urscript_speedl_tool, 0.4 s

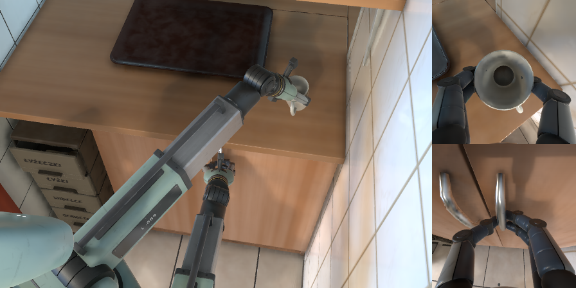R 5 1231 822, 6 56 83, 100 0 -7, 5, tips 0 -16 145, 12 4 145, -12 9 146. L 220 974 896, 50 71 50, 70 0 -71, 59, tips 0 39 145, 12 -37 147, -12 -38 147. Camera 1945, -1 81 59, 100 1 0

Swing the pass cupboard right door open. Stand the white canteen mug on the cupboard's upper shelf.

speedl(in_tool([0.000, 0.000, 0.000, 0.00, 0.00, 0.00]), a=5) # right
rq_move(255) # right
set_thumb([0.000, 0.000, 0.000]) # right
set_index([0.000, 0.000, 0.000]) # right
set_middle([0.000, 0.000, 0.000]) # right
speedl(in_tool([-0.035, -0.001, 0.036, 0.00, -0.36, 0.00]), a=5) # left
rq_move(165) # left
set_thumb([0.000, 0.000, 0.000]) # left
set_index([0.000, 0.000, 0.000]) # left
set_middle([0.000, 0.000, 0.000]) # left
